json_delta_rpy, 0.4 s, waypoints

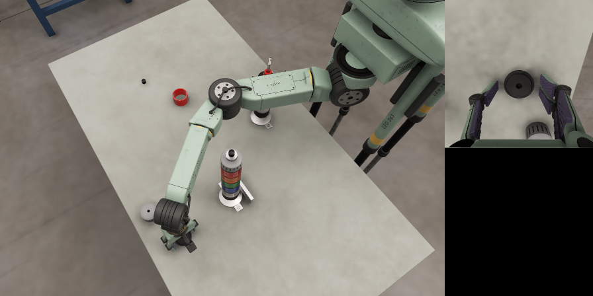R 852 59 20, 0 0 -100, 100 5 0, 78. Base. Camera 867 342 1117, -24 -39 -89, -84 54 -1

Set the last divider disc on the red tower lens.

{"arm": {"position": {"x": 0.0, "y": -0.1, "z": 0.1}, "grip": 0.45}, "base": {"forward": 0.0, "left": -0.2, "turn_left": 0.0}}
